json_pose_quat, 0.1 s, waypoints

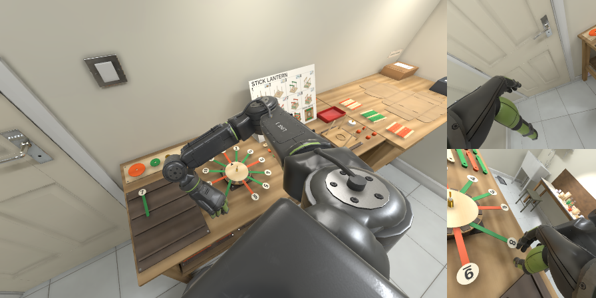R 278 -189 33, -5 -3 -100, -91 -41 6, 18, tips 15 30 125, 24 63 125, 7 63 125, -10 40 66, -21 39 59. L 324 494 344, 0 0 -100, -100 0 0, 96, tips 15 12 123, 21 -106 124, 4 -106 125, -13 -107 122, -28 -104 102. Base. Head -41 48. Camera 81 -50 606, 50 -44 -74, -66 -75 0
{"right": {"position": [0.278, -0.189, 0.033], "rotation": [0.026, 0.839, -0.543, -0.016], "gripper": 0.018, "thumb": [0.015, 0.030, 0.125], "index": [0.024, 0.063, 0.125], "middle": [0.007, 0.063, 0.125], "ring": [-0.010, 0.040, 0.066], "little": [-0.021, 0.039, 0.059]}, "left": {"position": [0.324, 0.494, 0.344], "rotation": [0.001, 0.707, -0.707, 0.000], "gripper": 0.096, "thumb": [0.015, 0.012, 0.123], "index": [0.021, -0.106, 0.124], "middle": [0.004, -0.106, 0.125], "ring": [-0.013, -0.107, 0.122], "little": [-0.028, -0.104, 0.102]}, "base": [0.000, 0.000, 0.000], "head": [-0.717, 0.837]}

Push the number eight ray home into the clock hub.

{"right": {"position": [0.282, -0.192, 0.032], "rotation": [0.026, 0.837, -0.547, -0.015], "thumb": [0.015, 0.030, 0.124]}, "left": {"position": [0.325, 0.494, 0.344]}, "head": [-0.710, 0.837]}
